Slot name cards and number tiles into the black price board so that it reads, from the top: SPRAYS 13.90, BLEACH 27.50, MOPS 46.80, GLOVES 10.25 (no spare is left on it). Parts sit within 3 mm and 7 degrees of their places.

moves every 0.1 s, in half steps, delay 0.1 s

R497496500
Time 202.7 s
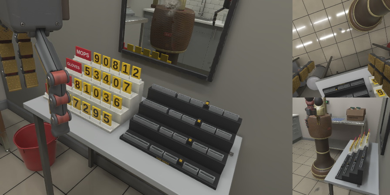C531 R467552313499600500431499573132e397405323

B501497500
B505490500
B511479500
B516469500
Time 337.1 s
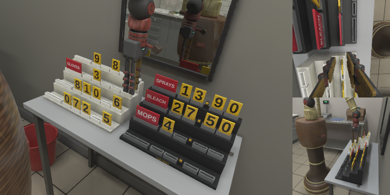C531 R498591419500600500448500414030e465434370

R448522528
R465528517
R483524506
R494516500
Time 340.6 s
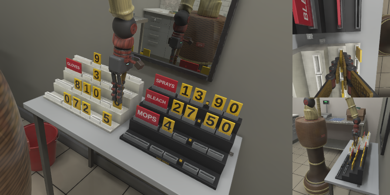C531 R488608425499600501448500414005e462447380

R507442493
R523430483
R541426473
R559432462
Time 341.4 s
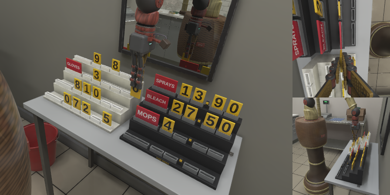C531 R507584414498600501448500414005e466430366

R584476446
R585480445
R588482445
R588490445
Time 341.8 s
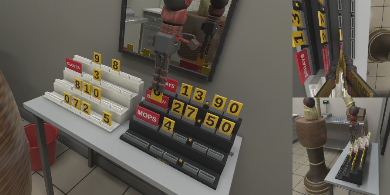C531 R526579402498600501448500414005e474429358

R584500446
R574522454
R562542462500500497500
R541564473
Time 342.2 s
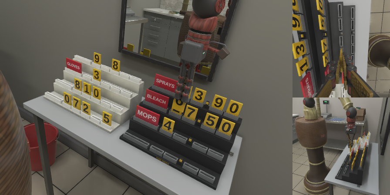C531 R542581393498600501448500414005e484433352

R526572483
R512568490
R503554494
R497536497
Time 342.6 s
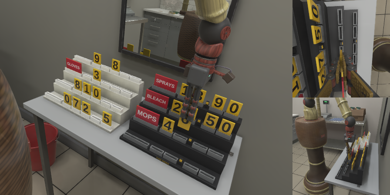C531 R549596388498600501448500414005e492445352

R497518500
R497506500
hold
hold
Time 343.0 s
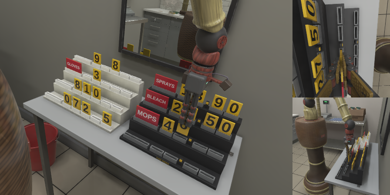C531 R549601388499600501448500414005e494449353

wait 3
R497496500
hold
R497496500
hold
hold
R499504499
R499512499
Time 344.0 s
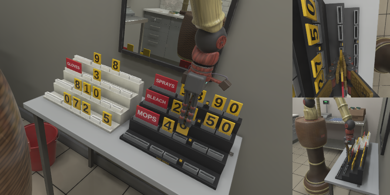C531 R549602388499600501448500414005e494449353

R497516497
R499514499
R499516499
R499518499
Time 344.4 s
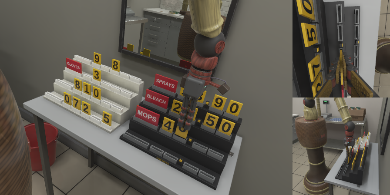C531 R549605388499600501448500414005e495452354

R499516499
R499510499
hold
hold
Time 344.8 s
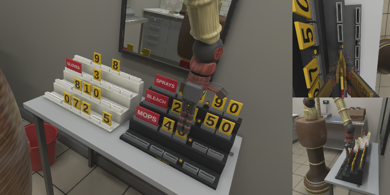C531 R549609388499600501448500414005e496455354

hold
hold
R499498499499500501510
R499498499499500501508
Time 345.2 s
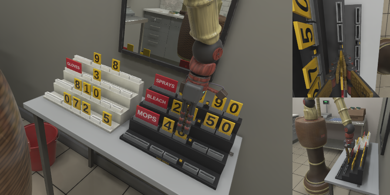C531 R549609388499600501448500414005e496455354

hold
hold
hold
hold
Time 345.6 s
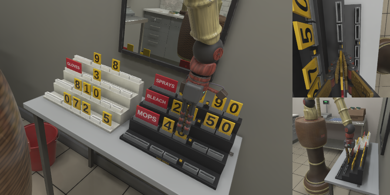C531 R549610388498600500448499414011e496455354

hold
hold
R497490500500500497516
R497478500
R494458503500500500500
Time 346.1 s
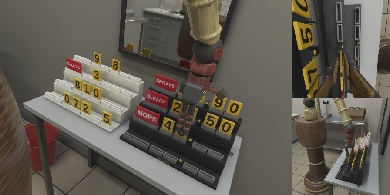C531 R549609388499600500448500415014e496455354

R489436509
R478422521
R464418537
R449422553
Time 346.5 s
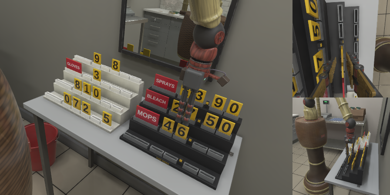C531 R547597391499600501448500415030e491445354

R442432564
R437446567
R435454571
R431462573
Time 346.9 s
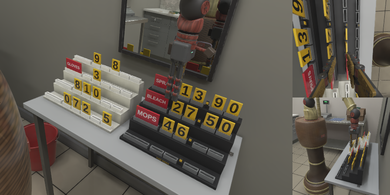C531 R535583404500600500448500414030e480435358

R431466575
R430470574
R431472575
R431476575
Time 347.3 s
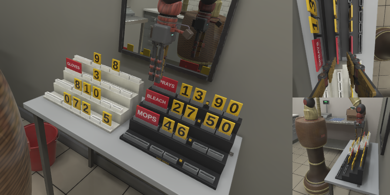C531 R522576418500600500448500415030e470431366

R430478574
R430480574503498503500
R430482574
R430484574
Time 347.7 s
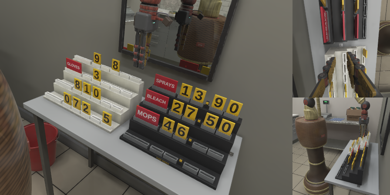C531 R507572436500600500448500414030e461430373

R431488575
R431494573
R434498570
R445504558
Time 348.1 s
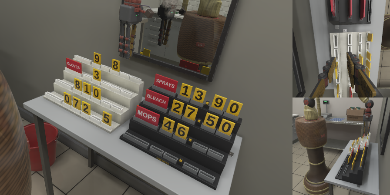C531 R492570453499600500449500414030e453433381

R458514543
R473516527
R486516512
R496510502
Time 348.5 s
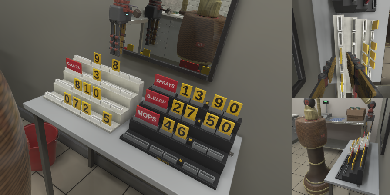C531 R480573466499600500449500414030e449438388

hold
hold
hold
hold
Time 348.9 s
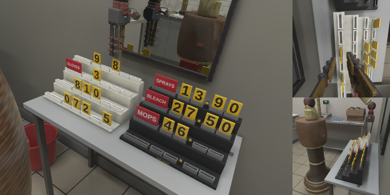C531 R479575467499600501449500414030e449439389

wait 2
R501496496
hold
R501496496
hold
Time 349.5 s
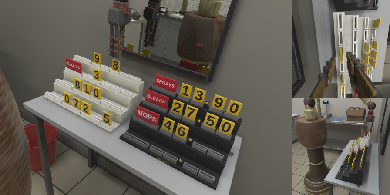C531 R480575466499600501449500414030e449439389

hold
R500506497
R500518497
R501532496
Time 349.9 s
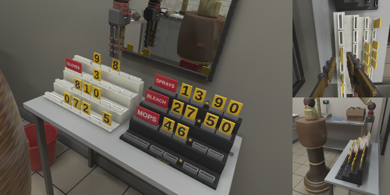C531 R480576466499600501449500414030e449440389

R501540496501500499488
R500536494
R498522496
R498508496500500500500
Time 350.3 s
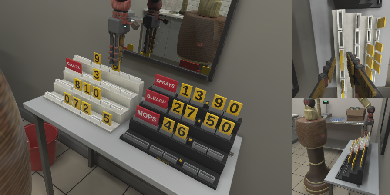C531 R480584466499600501449500414030e450445391

hold
hold
R500496497500500500479
R500496497
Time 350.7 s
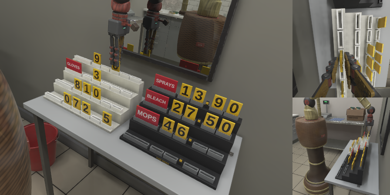C531 R480585466499600501449500414017e450446392

hold
hold
hold
hold
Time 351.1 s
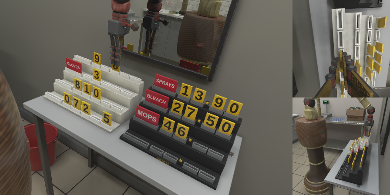C531 R480585466499600501449500414005e450446392

R500494497
R500484497
R501472496
R505458491
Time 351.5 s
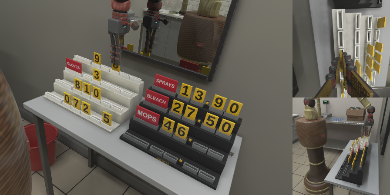C531 R480584466499600501449500414005e450445391

R512448484
R531446466
R550456445
R565470432
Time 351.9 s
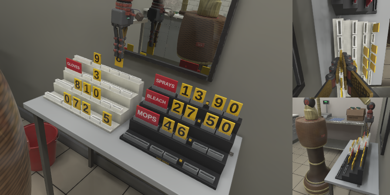C531 R483575463499600501449501414005e451438387

R571478424
R574488421
R574492421
R574498421
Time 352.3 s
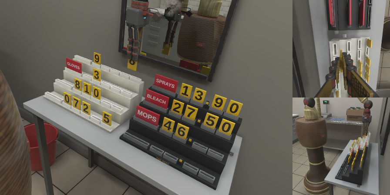C531 R500570445499600501449500414005e458432377

R574498421
R573502420
R574502421
R574504421
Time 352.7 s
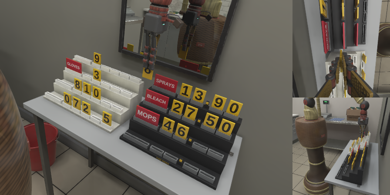C531 R514571431499600501449500414005e467430369

R574506421
R574506421
R574508421
R573512423
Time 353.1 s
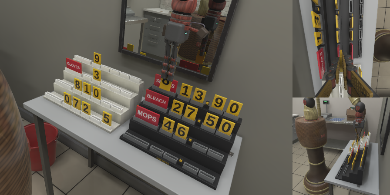C531 R531573414498600501449500414005e476430361

R573516423
R573522423499502499500
R571528424
R567538429
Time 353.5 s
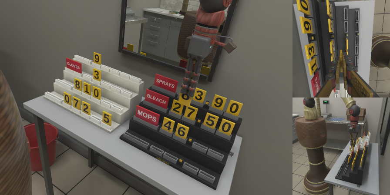C531 R547577397498600501448500414005e485434353

R563546433
R554558444
R540564456
R526562472
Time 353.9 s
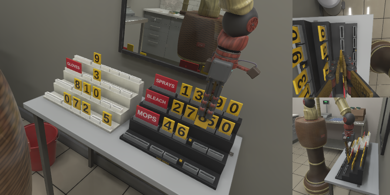C531 R562590381498600501448500414005e496444347

R512554487
R503536494
R497520497
R497506500
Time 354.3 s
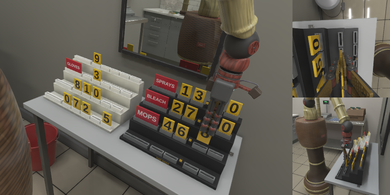C531 R566601378499600501448500414005e501453346

hold
hold
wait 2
R496496502
R493496502
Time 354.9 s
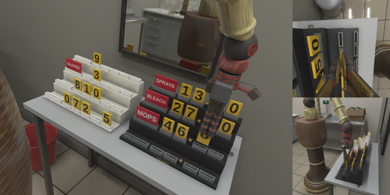C531 R565602378499600501448500414005e502454346

R493496502
hold
hold
hold
R499504499
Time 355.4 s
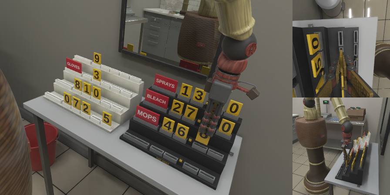C531 R565602379499600501448500414005e501454347

R499512499
R499516499
R497514500
R497516500
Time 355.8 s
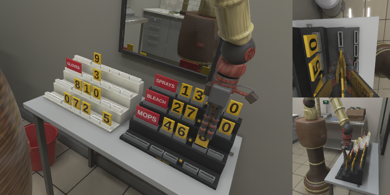C531 R565604379499600501448500414005e502456347

R497518500
R497514500
R497508500
R496502499
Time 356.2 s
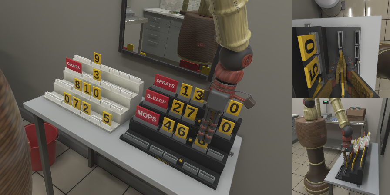C531 R565609379499600501448500414005e503460347

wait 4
R499498499
hold
hold
hold
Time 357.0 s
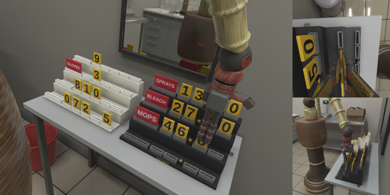C531 R565609379499600501448500414005e504460347

R497498500499500499510
R497498500499500499508
hold
hold
hold
